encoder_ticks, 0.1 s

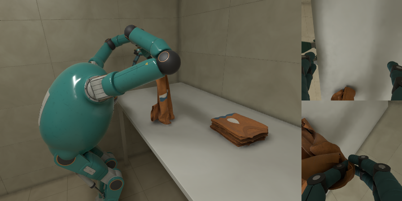R joints 125 73 -36 135 92 -100 48, 423 -118 348, 69 23 -68, 45 61 66, 0, tips 0 -8 146, 12 2 146, -12 4 148. L joints 148 79 -90 105 -59 100 57, 452 216 271, 0 0 -100, 100 0 0, 126, tips 0 75 145, 12 -74 147, -12 -74 147. Torso joints 374. Base. Camera -21 -1042 490, 36 87 -34, 91 -40 -5
3468,2882,1633,3583,3089,906,2591,0,0,-8,146,12,2,146,-12,4,148,3728,2949,1022,3238,1377,3183,2698,126,0,75,145,12,-74,147,-12,-74,147,374,0,0,2048

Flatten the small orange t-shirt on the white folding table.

3446,2834,1570,3567,3027,894,2586,0,0,18,130,12,-17,136,-12,-18,135,3728,2949,1022,3238,1377,3183,2698,126,0,75,145,12,-74,147,-12,-74,147,374,0,0,2048
